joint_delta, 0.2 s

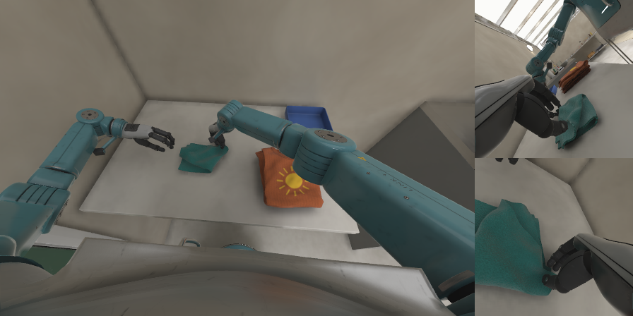R joints 71 -13 -85 39 59 -50 14, 545 116 866, -10 -10 -99, 74 66 -14, 18, tips 15 31 124, 21 63 125, 4 64 125. L joints 33 42 -15 64 113 -92 -91, 460 299 937, 5 -53 -85, -7 84 -53, 34, tips 15 -23 124, 21 -71 125, 4 -72 126. Torso joints 358. Base. Head 5 56. Camera 122 6 1401, 56 4 -83, 8 -100 0

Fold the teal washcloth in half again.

R500500500500500500500499t500500500i500500500m500499500 L500500500500500500500501t500500500i500500500m500500500 E500500
